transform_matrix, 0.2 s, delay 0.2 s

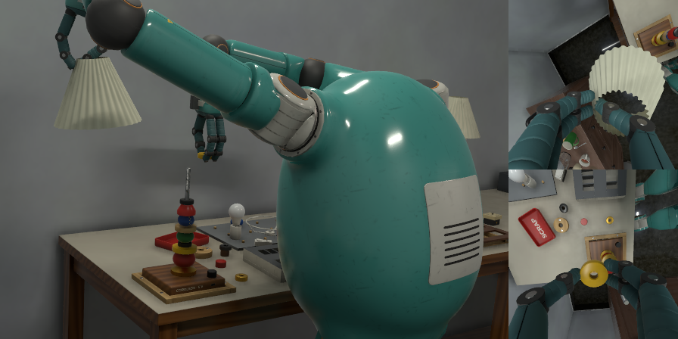R 407 70 295, 1 1 -100, -97 23 0, 29, tips 0 -24 145, 12 22 146, -12 23 147. L 391 423 502, 13 17 -98, -61 -76 -21, 0, tips 0 9 145, 12 -6 146, -12 -6 146. Base. Camera -885 1181 601, 70 -69 -19, -69 -72 7
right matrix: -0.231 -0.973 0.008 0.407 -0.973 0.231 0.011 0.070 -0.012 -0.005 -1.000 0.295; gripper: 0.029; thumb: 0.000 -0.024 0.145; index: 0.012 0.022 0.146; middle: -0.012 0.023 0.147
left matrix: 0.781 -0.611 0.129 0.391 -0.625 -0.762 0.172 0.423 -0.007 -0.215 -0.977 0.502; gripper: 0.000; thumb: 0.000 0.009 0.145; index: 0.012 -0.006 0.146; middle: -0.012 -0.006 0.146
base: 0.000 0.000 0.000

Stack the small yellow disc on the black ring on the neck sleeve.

right matrix: -0.462 -0.887 0.007 0.429 -0.887 0.462 0.004 0.024 -0.007 -0.005 -1.000 0.236; gripper: 0.015; thumb: 0.000 -0.016 0.143; index: 0.012 0.016 0.145; middle: -0.012 0.015 0.145
left matrix: 0.781 -0.611 0.130 0.391 -0.625 -0.762 0.171 0.424 -0.006 -0.215 -0.977 0.502; thumb: 0.000 0.002 0.142; index: 0.012 0.000 0.144; middle: -0.012 0.000 0.144
